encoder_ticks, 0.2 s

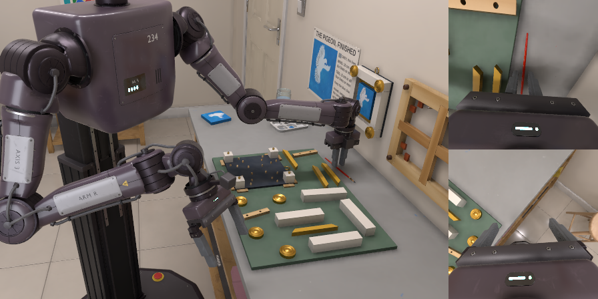R joints 1 25 -37 126 5 -88 39, 441 -95 145, 50 0 -87, 0 -100 0, 110. L joints 32 20 34 51 48 -86 57, 458 595 26, 0 0 -100, 59 81 0, 20. Torso joints 760. Base. Camera 792 -640 725, -49 73 -47, 83 56 1
2056,2329,1625,3477,2102,1046,2493,110,2409,2280,2440,2623,2590,1068,2700,20,760,0,0,2048

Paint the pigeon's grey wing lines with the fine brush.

2056,2330,1624,3477,2102,1046,2494,110,2418,2273,2466,2595,2569,1108,2705,20,760,0,0,2048
